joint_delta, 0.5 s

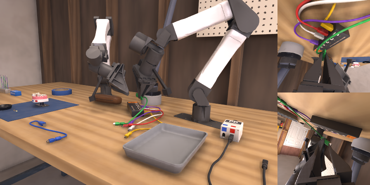R joints 47 -3 138 7 29 -83, 193 35 83, -45 81 -37, -61 -58 -54, 27. L joints 54 -29 142 39 66 -44, 160 88 72, -7 -60 -80, 97 -23 8, 8. Camera 702 633 226, -69 -71 -18, -72 69 2

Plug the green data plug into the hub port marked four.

R478549385632568790500 L607479524455711876492
